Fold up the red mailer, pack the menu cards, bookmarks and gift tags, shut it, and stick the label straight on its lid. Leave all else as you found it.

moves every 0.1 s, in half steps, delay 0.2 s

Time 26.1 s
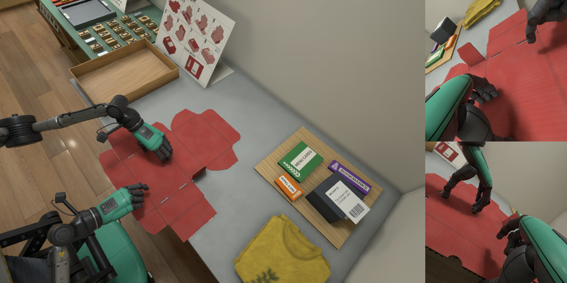C558 R445674306535589530567453558050t515501624i515589624m506544575r490540566l478539560e426663195 L454677348501600500413501549070t515497624i521412625m504411625r488410622l472408608e353648350

R543466539489500513500t500506499e529506568
R547476545491500511500 L496532500
R549484544493500509500t500506499 Lt500498501
R551496542
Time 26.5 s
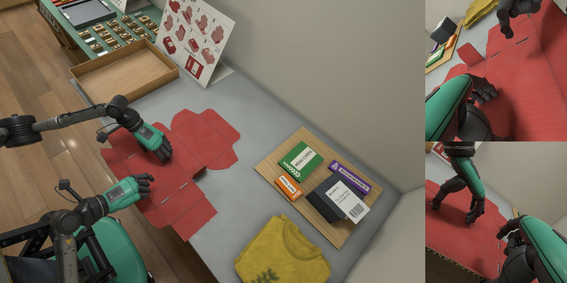C558 R452665312529593525570462560049t514503623i515589624m506544575r490540566l478539560e431664209 L454677348501600501413501549070t515497624i520411625m504410625r488410622l472408608e353648350

R549508540498500502500
R543516537
R534518529 L496534500
R521512516
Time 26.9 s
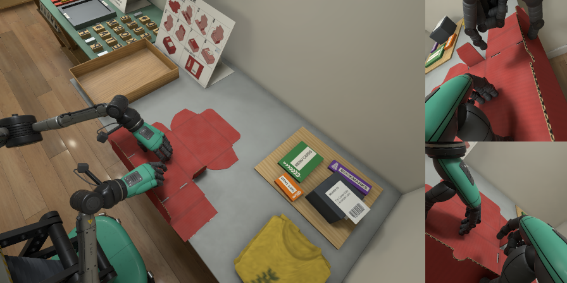C558 R460665319525594522571466561047t514504623i515589624m506544575r490540566l478539560e434664216 L454677348501600501413501549070t515497624i520412625m504410625r488410622l472408608e353648350

Rt498504500
R506504506
hold
R502502498500500500500
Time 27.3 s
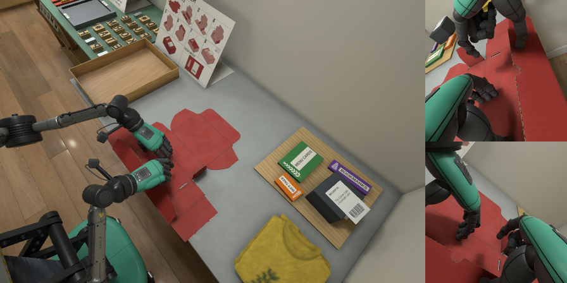C558 R464667323525594522571466561047t513504623i515589624m506544575r490540566l478539560e435663218 L454677348501600501413500549070t515497624i520412625m504410625r488410622l472408608e354648350

R486492475496500504500
R476488450493500509500
R481502433487500515500
R495518428481498519500e507496453 L496532500
R511524431481498519500t499500500
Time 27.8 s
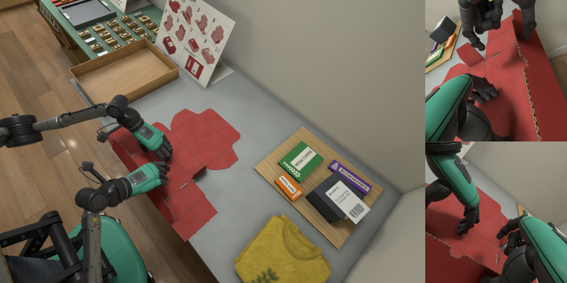C558 R460665315521596519573472562044t513507623i515589624m506544575r490540566l478539560e434664213 L454677348501600500413500549070t515497624i520412625m504411624r488410622l472408608e354648350

R523526438481500519500t502498501
R530524448483500517500t503497501
R537522459487500513500t503497500
R546514472491500511500
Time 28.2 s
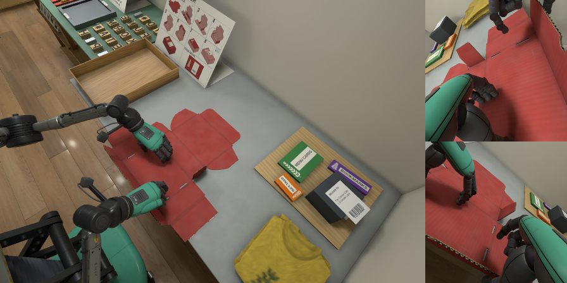C558 R462670300507600507576491565045t513506623i515589624m506544575r490540566l478539560e435662204 L454677348501600500413501549070t515497624i520412625m504411624r488410622l472408608e354648350

R549504488493500509500
R549494512
R545490535t499500500
R534492552
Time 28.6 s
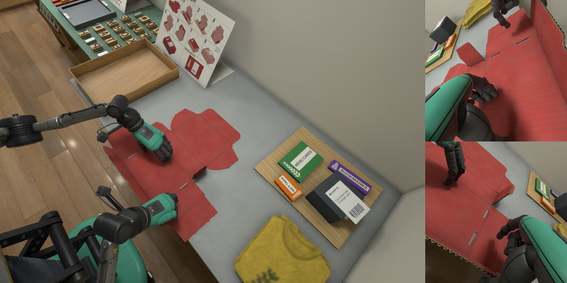C558 R470672294500600501576500565047t515504623i515589624m506544575r490540566l478539560e438660202 L454677348501600500413501549070t515497624i520412625m504411624r488410622l472408608e354648350

R516496559t498501500
R499500560
R480502558
R466502549
